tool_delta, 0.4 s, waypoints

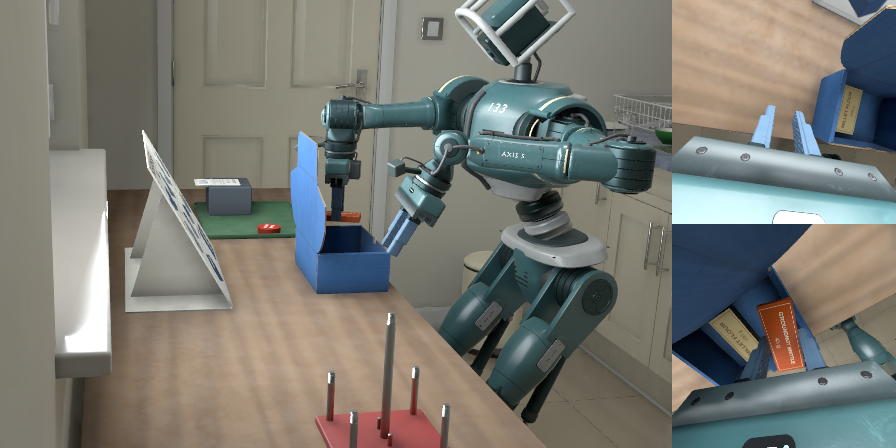R 22 459 1909, 0 100 1, 10 -1 99, 39. L 121 448 1629, -47 89 1, -23 -13 96, 26. Base. Camera 1376, 1 25 97, 100 -4 0

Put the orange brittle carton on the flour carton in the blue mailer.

R479414512500501471491 L500500500500500500500 B500500500
